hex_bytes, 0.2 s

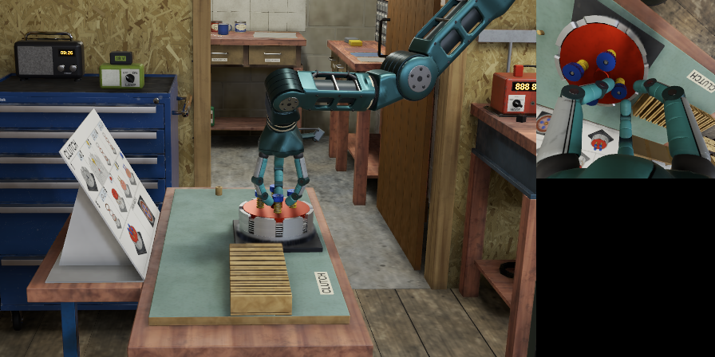R 31 475 1535, -1 100 0, 4 1 -100, 32, tips 0 -28 154, 19 11 152, -20 12 152. Base. Camera 597, 0 27 96, 100 -2 0

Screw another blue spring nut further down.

86C7A3800800800800CCB80080D80C800800800800800800800800800
